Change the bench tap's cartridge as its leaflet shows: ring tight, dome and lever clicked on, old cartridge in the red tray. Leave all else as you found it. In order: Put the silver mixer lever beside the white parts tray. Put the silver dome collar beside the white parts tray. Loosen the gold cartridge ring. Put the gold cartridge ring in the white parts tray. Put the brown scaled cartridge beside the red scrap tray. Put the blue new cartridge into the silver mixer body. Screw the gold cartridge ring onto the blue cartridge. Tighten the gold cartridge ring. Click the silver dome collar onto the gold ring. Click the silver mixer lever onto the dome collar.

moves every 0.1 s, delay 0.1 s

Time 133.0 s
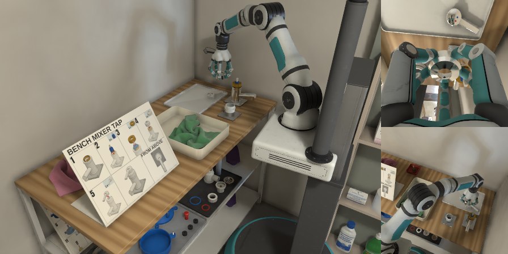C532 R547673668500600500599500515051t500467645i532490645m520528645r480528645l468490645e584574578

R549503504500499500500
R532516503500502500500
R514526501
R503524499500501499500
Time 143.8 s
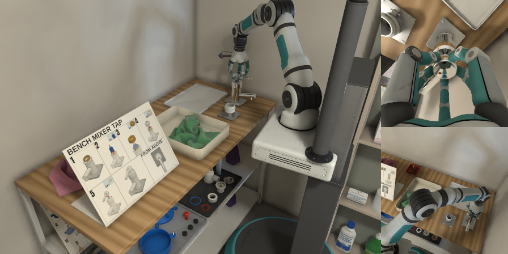C532 R565678670500600500580500560036t500474645i525492646m516522646r485521645l476492646e589574580

R501506499
R500506499
R500505498
R500507498
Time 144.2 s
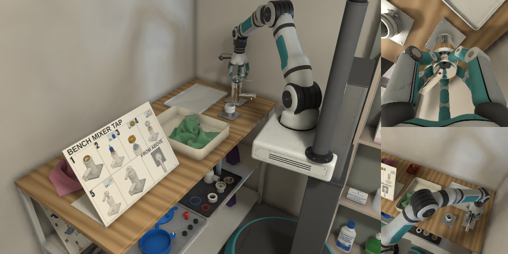C532 R565681670500600500580500560036t500474645i525492646m516522646r485521645l476492646e589574581

R500510499
R500511499
R500511499t500531480i458514466m474464467l541513467
hold
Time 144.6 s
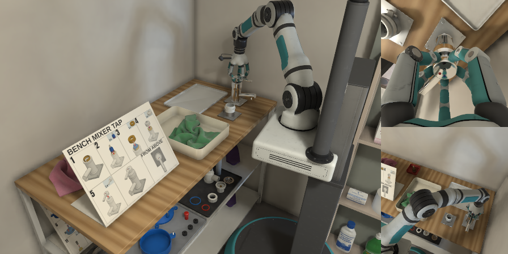C532 R565681670500600501580500560036t500475645i525492646m515522646r485521645l476492646e589575581

hold
R500508498t500517491i475508486m485479486r514480487l524508486
R500505498t500499500i499500500m500499500r500499500l501500500
R500502498i500500501m501500500r500500501l500499500
R500500498t500499500i501500500r500500499
Rm500500499r500500499l500500499
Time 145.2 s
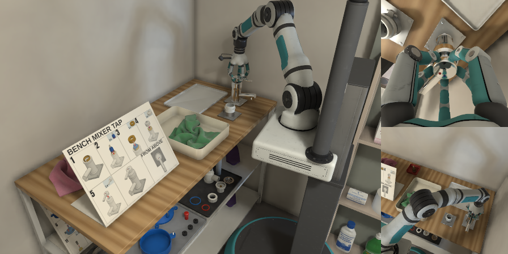C532 R565681670500600500580500560041t500472646i527491647m517524647r483523646l474492646e589575581

R501500499t500499500i500500499r500500499
Rt500495500i504499499m502503500r498503500l496499500
Rt500493500i506498499m504504500r497504500l493497500
Ri506498500r497505501l493497501
